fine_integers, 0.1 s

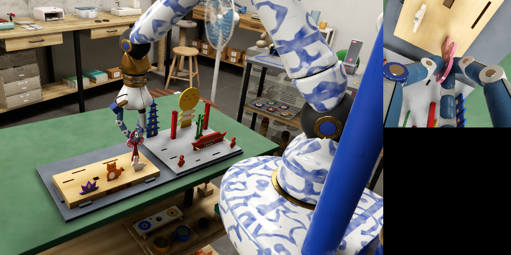R 477 202 893, 0 0 -100, 100 1 0, 4, tips 0 -12 146, 7 5 146, -7 5 146. Base. Camera -202 575 1334, 67 -57 -47, -61 -79 9
47724,20202,89325,-22098,-22312,2,373,0,-1245,14615,686,513,14648,-692,507,14592,0,0,0

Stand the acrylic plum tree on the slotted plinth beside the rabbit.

47715,20204,89252,-22100,-22313,7,672,0,-1445,14515,886,613,14548,-892,607,14492,7,11,-4
